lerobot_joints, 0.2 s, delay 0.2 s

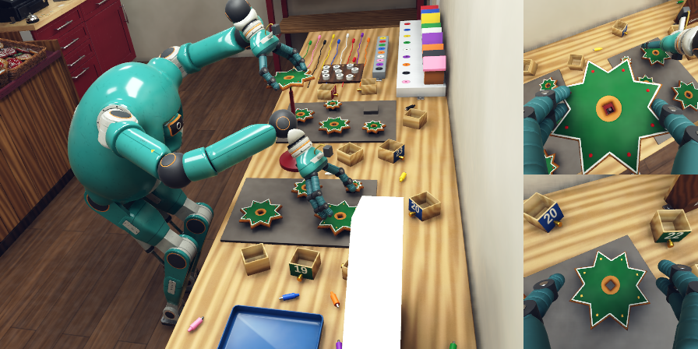R joints 100 63 -45 69 -133 81 -44, 764 -396 84, 58 -30 -75, -40 -92 6, 111, tips 0 -65 145, 12 64 147, -12 64 147. L joints 134 30 -49 76 -113 95 -48, 601 -101 287, 59 -28 -75, -48 -88 -4, 99, tips 0 58 145, 12 -55 147, -12 -60 146. Torso joints 347. Base. Camera 920 -1399 866, -27 79 -56, 96 23 -14
{"right_j1.pos": 99.6, "right_j2.pos": 62.9, "right_j3.pos": -45.2, "right_j4.pos": 68.7, "right_j5.pos": -133.0, "right_j6.pos": 80.8, "right_j7.pos": -44.2, "right_grip.pos": 88, "right_thumb_x.pos": 0.0, "right_thumb_y.pos": -64.8, "right_thumb_z.pos": 145.4, "right_index_x.pos": 11.5, "right_index_y.pos": 63.5, "right_index_z.pos": 146.8, "right_middle_x.pos": -11.5, "right_middle_y.pos": 63.5, "right_middle_z.pos": 146.8, "left_j1.pos": 134.0, "left_j2.pos": 30.2, "left_j3.pos": -48.7, "left_j4.pos": 76.5, "left_j5.pos": -113.2, "left_j6.pos": 95.0, "left_j7.pos": -47.7, "left_grip.pos": 78, "left_thumb_x.pos": 0.0, "left_thumb_y.pos": 58.0, "left_thumb_z.pos": 145.3, "left_index_x.pos": 11.5, "left_index_y.pos": -55.5, "left_index_z.pos": 146.8, "left_middle_x.pos": -11.5, "left_middle_y.pos": -59.8, "left_middle_z.pos": 146.4, "t1.pos": 347.0, "forward.pos": 0.0, "left.pos": 0.0, "turn_left.pos": 0.0}

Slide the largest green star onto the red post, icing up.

{"right_j1.pos": 99.5, "right_j2.pos": 62.9, "right_j3.pos": -45.2, "right_j4.pos": 68.8, "right_j5.pos": -133.0, "right_j6.pos": 80.8, "right_j7.pos": -44.2, "right_grip.pos": 88, "right_thumb_x.pos": 0.0, "right_thumb_y.pos": -65.0, "right_thumb_z.pos": 145.3, "right_index_x.pos": 11.5, "right_index_y.pos": 63.6, "right_index_z.pos": 146.0, "right_middle_x.pos": -11.5, "right_middle_y.pos": 63.6, "right_middle_z.pos": 146.0, "left_j1.pos": 133.3, "left_j2.pos": 30.1, "left_j3.pos": -49.0, "left_j4.pos": 77.6, "left_j5.pos": -113.4, "left_j6.pos": 94.8, "left_j7.pos": -46.8, "left_grip.pos": 63, "left_thumb_x.pos": 0.0, "left_thumb_y.pos": 43.4, "left_thumb_z.pos": 146.3, "left_index_x.pos": 11.5, "left_index_y.pos": -49.7, "left_index_z.pos": 147.5, "left_middle_x.pos": -11.5, "left_middle_y.pos": -45.7, "left_middle_z.pos": 147.9, "t1.pos": 347.0, "forward.pos": -0.1, "left.pos": -0.2, "turn_left.pos": 0.0}
